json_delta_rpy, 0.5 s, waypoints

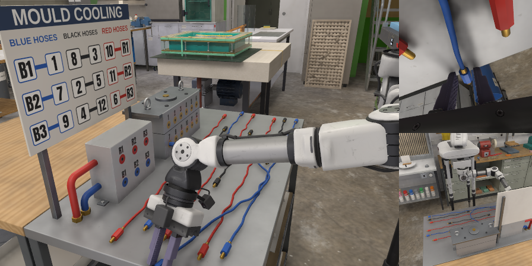R 684 483 16, 12 50 -86, -97 25 1, 26. Base. Camera 424 891 489, 35 -85 -38, -93 -38 -2

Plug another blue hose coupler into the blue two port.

{"arm": {"position": {"x": 0.4, "y": -0.2, "z": 4.5}, "rotation": {"roll": -0.1, "pitch": 0.0, "yaw": -0.6}, "grip": 0.00}}
